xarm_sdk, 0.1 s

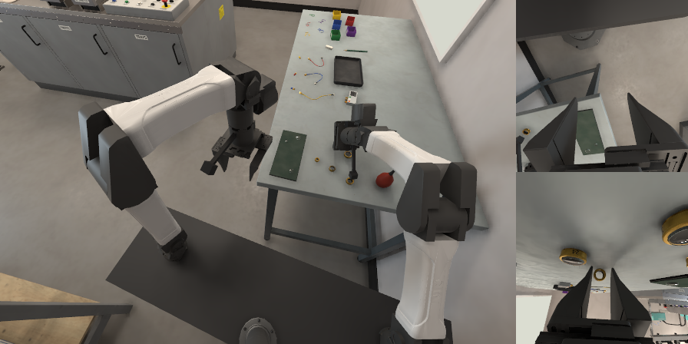R 615 -74 864, 64 26 -72, -39 92 -1, 27. L 278 186 1020, -4 -2 -100, 3 100 -2, 75. Camera 19 25 1493, 50 20 -84, 36 -93 0
right.set_servo_cartesian([614.8, -74.3, 864.2, -179.2, 43.6, -156.8])
right.set_gripper_position(310)
left.set_servo_cartesian([278.4, 186.5, 1020.4, -178.8, -2.0, 178.4])
left.set_gripper_position(850)

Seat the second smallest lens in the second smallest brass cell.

right.set_servo_cartesian([615.0, -74.3, 866.9, -179.2, 43.9, -156.8])
left.set_servo_cartesian([278.4, 186.3, 1020.5, -178.8, -2.0, 178.4])
